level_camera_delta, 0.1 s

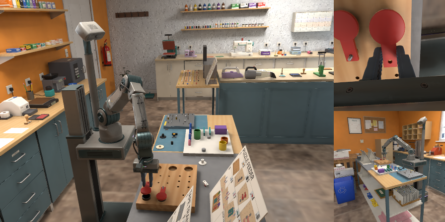R -120 729 1040, 0 100 0, -99 0 13, 21. Base. Camera 814, -1 34 94, 100 4 0

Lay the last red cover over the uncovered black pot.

R499502499500500500490 B500500500
